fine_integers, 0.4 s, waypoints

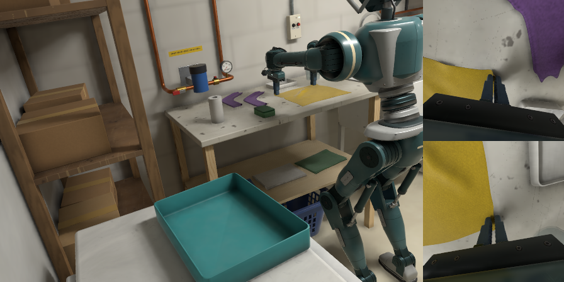R 625 -125 895, 5 1 -100, 100 -1 5, 8. L 623 127 894, 6 0 -100, 100 -1 6, 5. Base. Camera -939 1079 1390, 88 -30 -38, -37 -92 -14
62453,-12456,89462,22074,21887,634,829,62306,12674,89423,21978,21785,696,495,0,0,0

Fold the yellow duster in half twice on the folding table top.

61623,-12660,89511,22177,21844,609,0,61370,12740,89428,21992,21807,686,437,-26,11,1
